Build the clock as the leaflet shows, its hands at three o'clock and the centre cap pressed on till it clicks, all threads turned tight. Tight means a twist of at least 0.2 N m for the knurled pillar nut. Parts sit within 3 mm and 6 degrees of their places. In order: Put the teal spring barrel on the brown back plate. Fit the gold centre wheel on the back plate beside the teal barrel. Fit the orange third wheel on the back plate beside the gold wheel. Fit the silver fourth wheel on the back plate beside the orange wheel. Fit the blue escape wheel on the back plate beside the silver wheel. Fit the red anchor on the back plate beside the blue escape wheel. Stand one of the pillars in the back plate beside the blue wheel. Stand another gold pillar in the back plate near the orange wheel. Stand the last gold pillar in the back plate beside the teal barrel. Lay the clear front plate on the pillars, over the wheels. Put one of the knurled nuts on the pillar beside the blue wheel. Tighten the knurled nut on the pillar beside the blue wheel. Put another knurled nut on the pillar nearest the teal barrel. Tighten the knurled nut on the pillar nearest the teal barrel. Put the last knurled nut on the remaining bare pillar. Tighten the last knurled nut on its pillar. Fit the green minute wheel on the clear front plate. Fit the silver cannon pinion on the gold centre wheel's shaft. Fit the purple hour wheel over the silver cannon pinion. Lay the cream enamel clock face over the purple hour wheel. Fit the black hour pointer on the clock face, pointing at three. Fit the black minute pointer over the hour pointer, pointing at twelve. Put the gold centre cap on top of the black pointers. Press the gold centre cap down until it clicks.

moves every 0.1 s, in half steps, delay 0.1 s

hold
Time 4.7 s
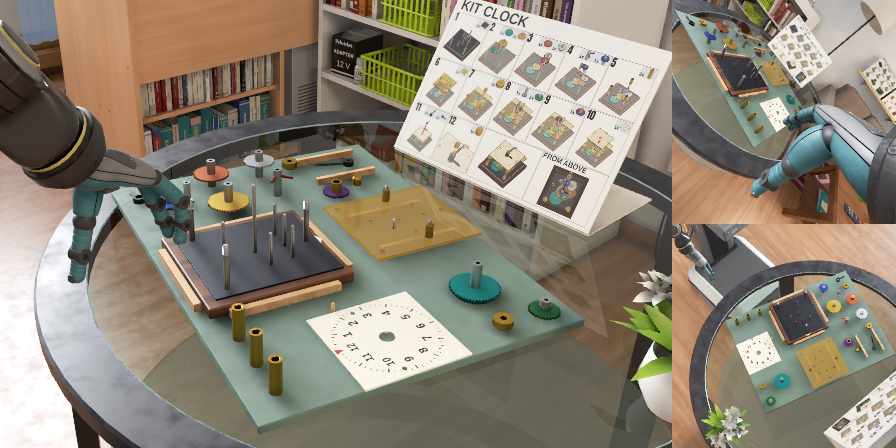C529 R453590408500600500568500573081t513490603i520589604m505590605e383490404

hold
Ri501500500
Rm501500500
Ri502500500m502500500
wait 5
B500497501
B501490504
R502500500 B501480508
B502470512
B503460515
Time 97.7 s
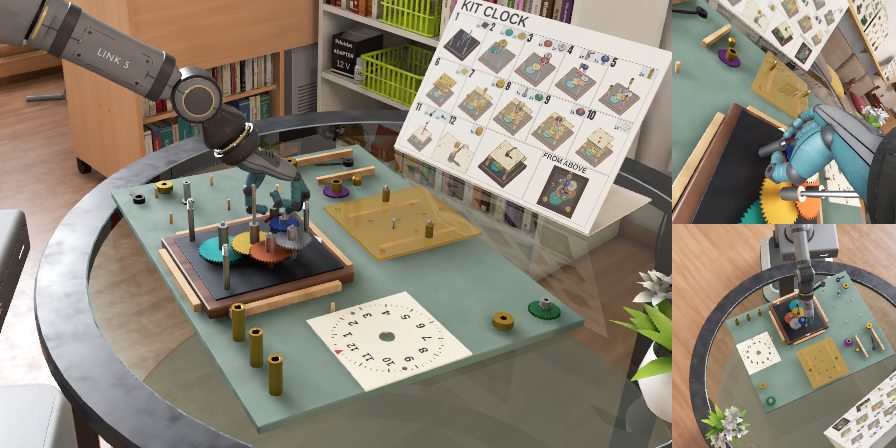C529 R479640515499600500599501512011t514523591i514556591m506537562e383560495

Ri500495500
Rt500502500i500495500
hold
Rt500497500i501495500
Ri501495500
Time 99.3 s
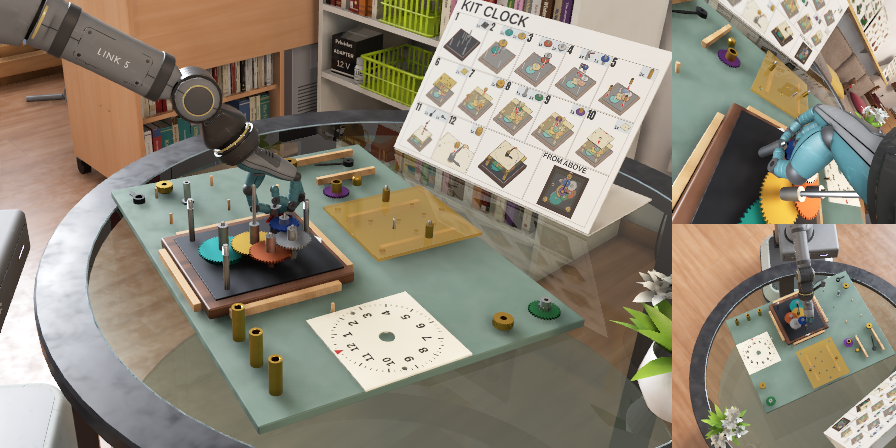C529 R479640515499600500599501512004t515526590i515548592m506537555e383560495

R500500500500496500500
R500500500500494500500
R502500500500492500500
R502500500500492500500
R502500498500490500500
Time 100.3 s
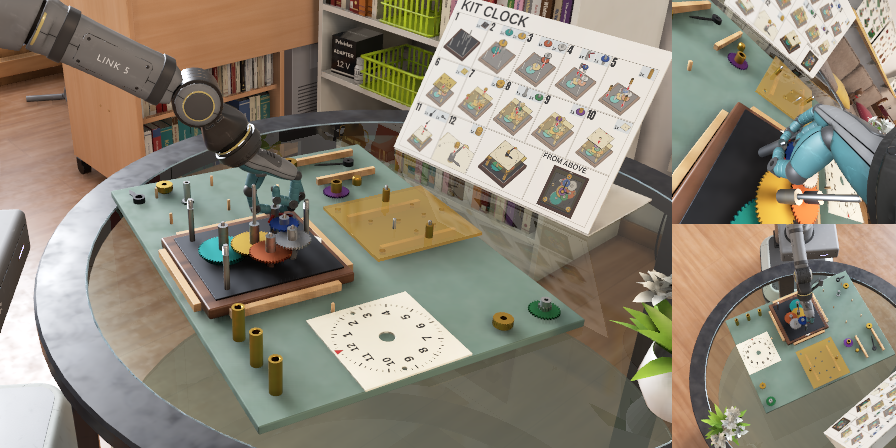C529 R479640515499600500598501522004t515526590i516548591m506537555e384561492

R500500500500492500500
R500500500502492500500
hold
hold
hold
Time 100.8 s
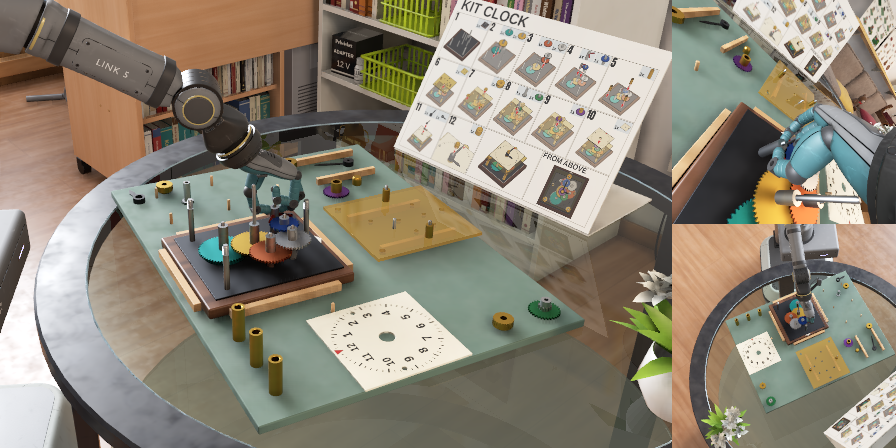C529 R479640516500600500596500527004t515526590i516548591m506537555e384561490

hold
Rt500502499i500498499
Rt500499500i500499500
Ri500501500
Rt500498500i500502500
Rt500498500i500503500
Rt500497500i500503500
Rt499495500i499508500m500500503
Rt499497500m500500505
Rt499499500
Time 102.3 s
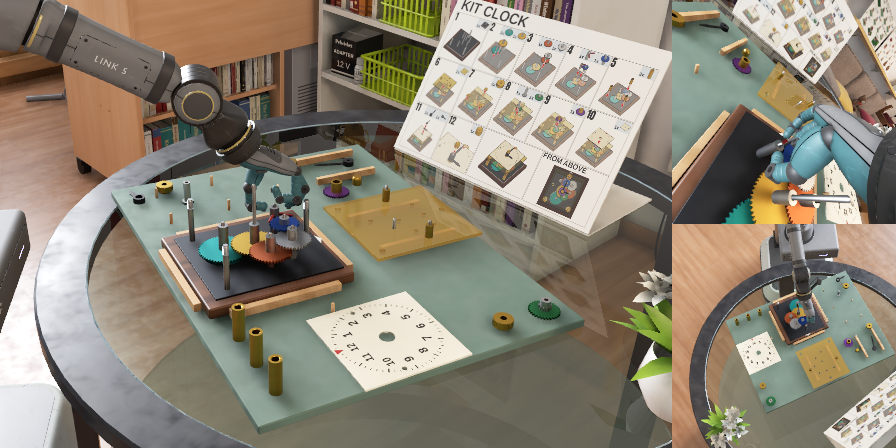C529 R479636516500600500596500527014t514521590i515558592m505537562e383560490

R502452500
hold
R500488500
hold
hold
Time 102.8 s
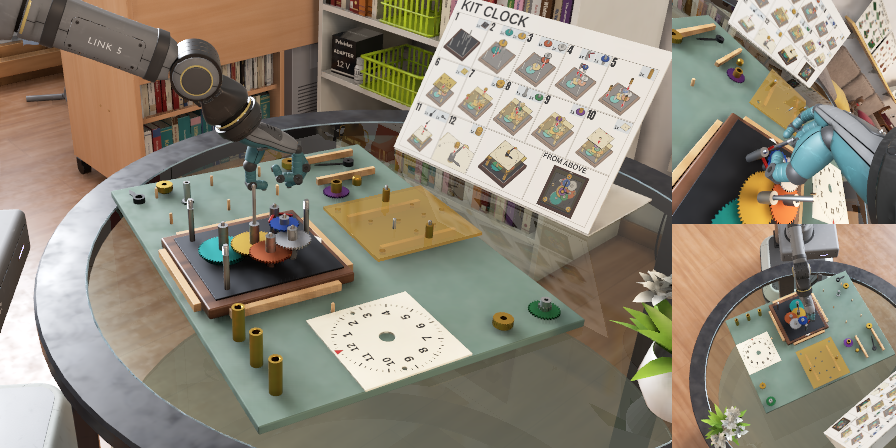C529 R479630516500600500596500527014t514521590i515558592m505537562e381560491

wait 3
R500510498498504500500
R498520498498510500500
R498528500500514500500
R498530500500514500500
R498532500
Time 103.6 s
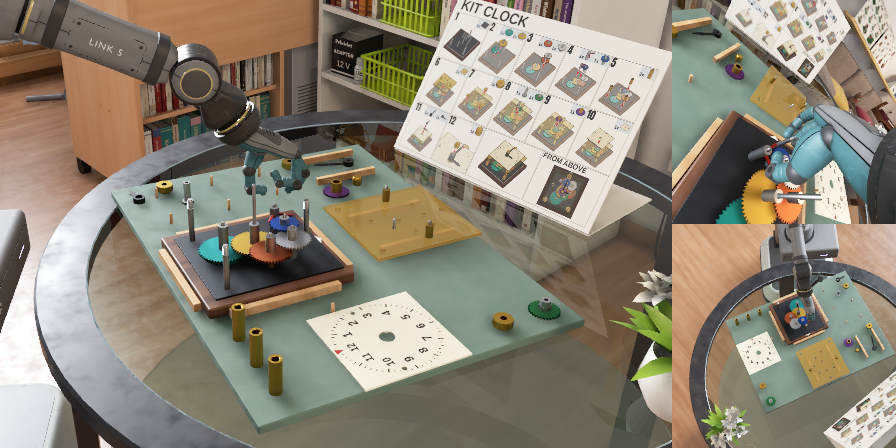C529 R478632515500600500597501523014t514521590i515558592m506537562e381559492

R500532500
R500528500
R500526500
R500518498
hold
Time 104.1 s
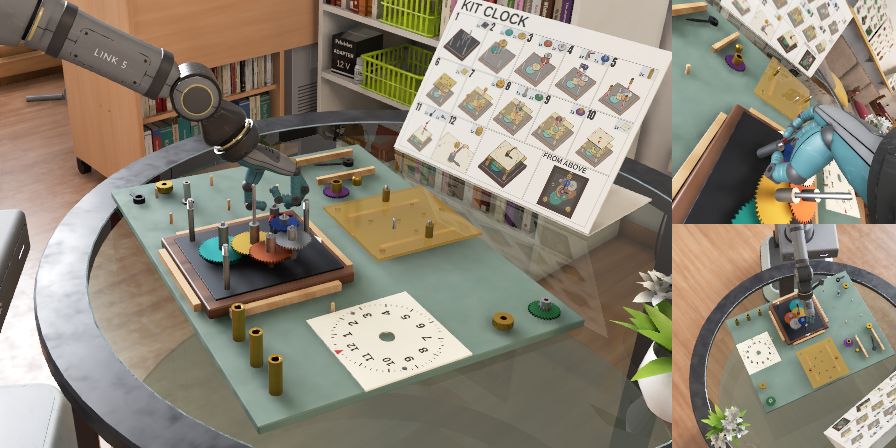C529 R478639516499600500598501519014t514521590i515558592m506537562e383560493

hold
hold
R500500500t501505500i500495500
hold
Ri500495500
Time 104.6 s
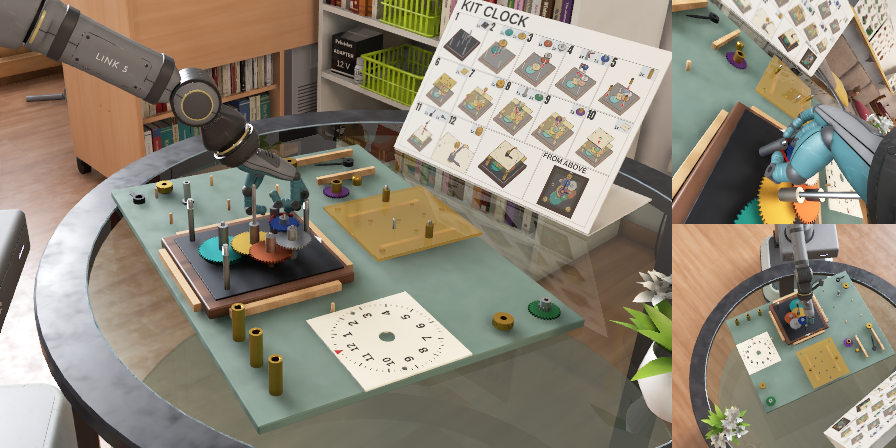C529 R478640515500600500598501519013t514521590i514557591m506537562e384560493

Ri500495500
Rt500501500i501495500
Rt500502500i501495500
Rt500503500i501495500
Rt500499500i500499500
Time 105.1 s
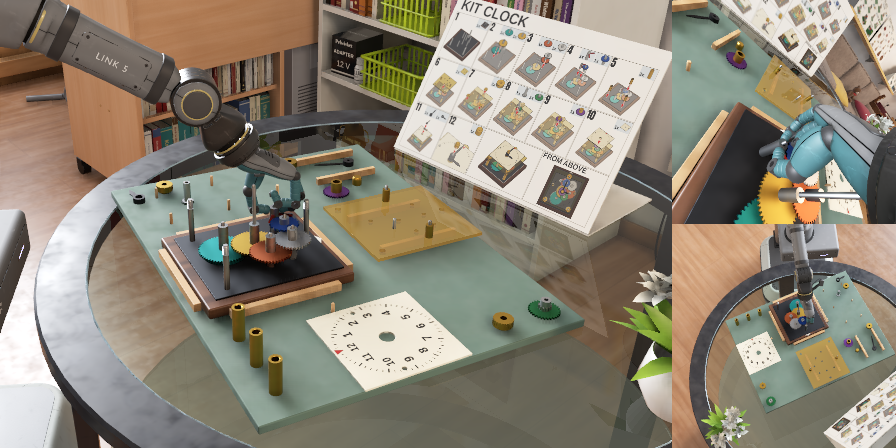C529 R478640516500600500598501519004t515526590i515549592m506537562e383560493

Rt500501499i500498499m500500499
Ri500498498m500500497
Rt500503499i500496499
Rm500500497
Rm500500497
hold
Rm500500497
Ri501497498
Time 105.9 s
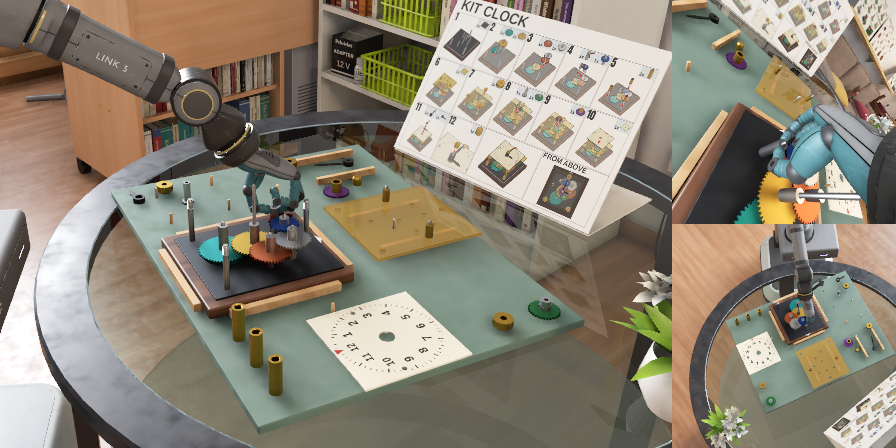C529 R478640516500600500598500519004t515526590i515548592m506537557e384560493

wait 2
R500500500500502500500
R500500500500506500500
R500500500500508500500
R500500498500508500500
R500500498500508500500
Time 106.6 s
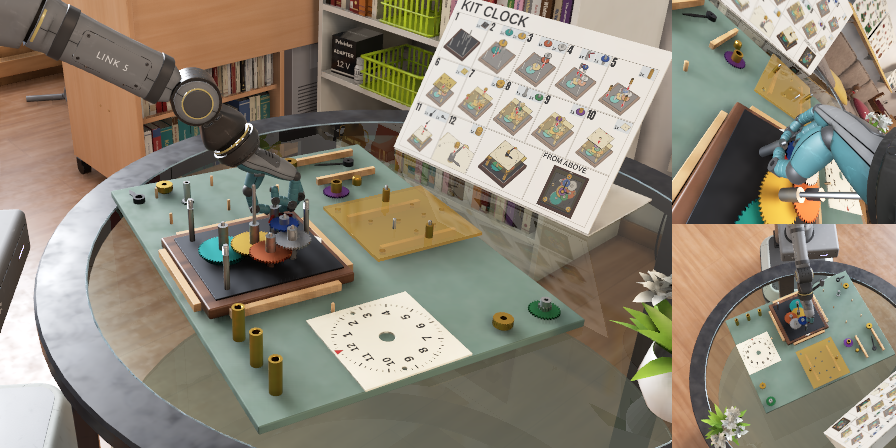C529 R478640516499600500599501517004t515527590i516549591m506537556e383560494

R500500498500508500500
R500500500500508500500
R500500500500506500500
R500500500500504500500
hold
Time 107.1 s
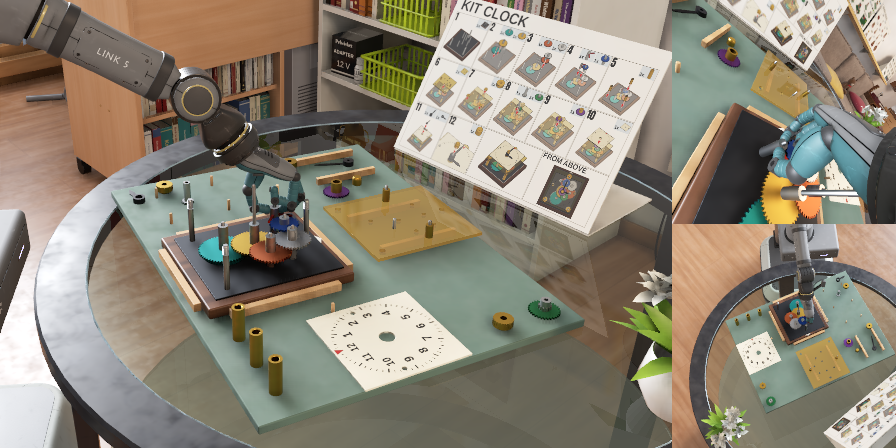C529 R478640515499600500599501511004t515527590i516549591m506537556e383560496

hold
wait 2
R500500498500504500500
R500500498500506500500
R500500498500508500500
R500500500500508500500
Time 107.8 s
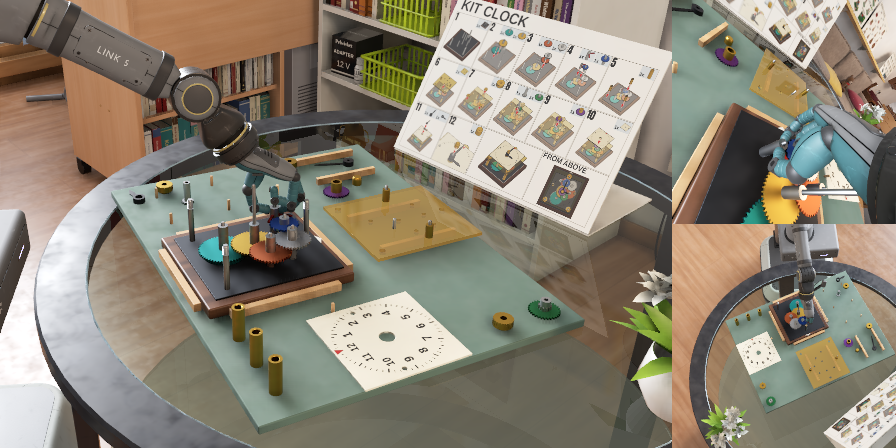C529 R478640515500600500600500508004t515527590i516549591m506537556e383560496

R500500500500508500500
R500500500500508500500
R500500500500506500500
hold
hold
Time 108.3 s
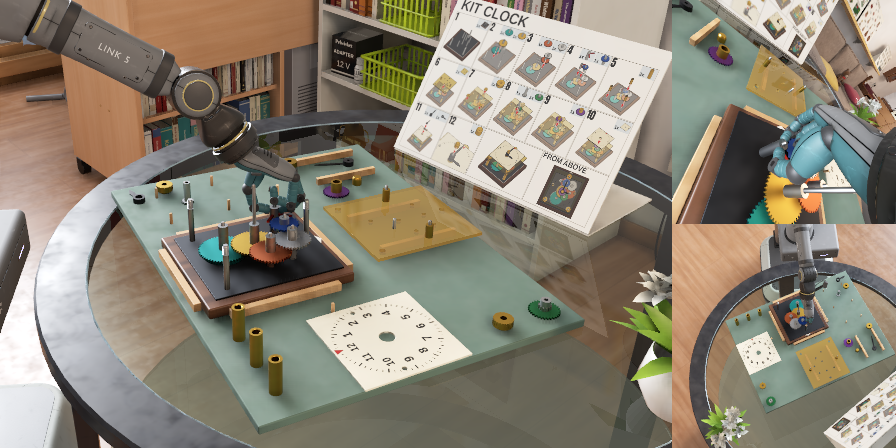C529 R478640515500600500600500503004t514527590i516549591m506537556e383560498

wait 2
Rt501501500i500498500
Rt501500500i500499500
Rt500499500i500501500
R500500498t500498500i500502500
Rt500497500i500503500
Rt500497500i500504500
Rt499496500i499509500m500500503
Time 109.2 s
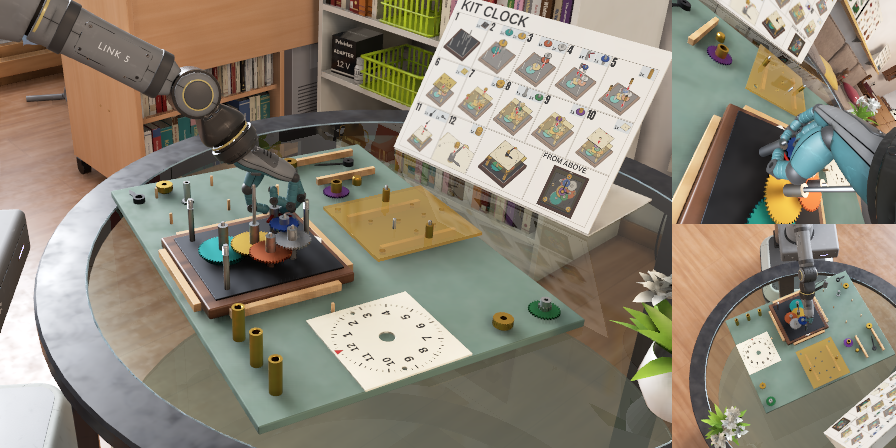C529 R478640515500600500600500503007t515524591i516551591m506537556e383560498

Rm500500504
Ri499505500m500500505
Ri499501500m500500504
R500488500
R500468500
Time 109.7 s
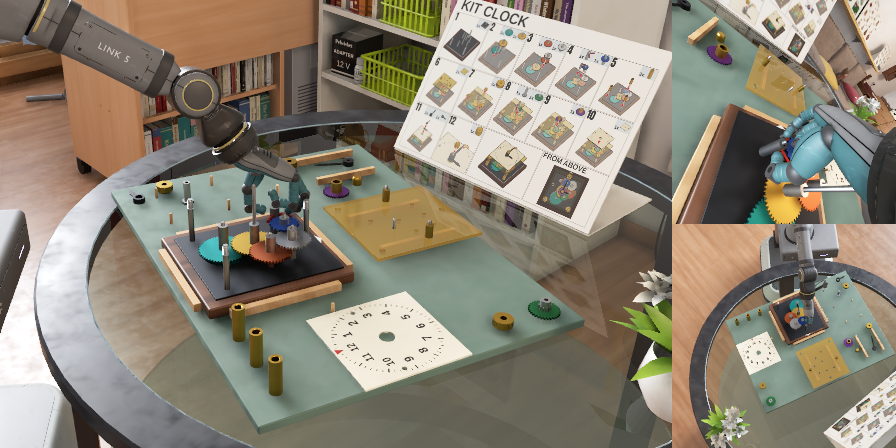C529 R478640515500600500600501503014t514521591i514558591m506537561e383560498

R500450500
R500444500
R502452498
R500472500
Rm500500501
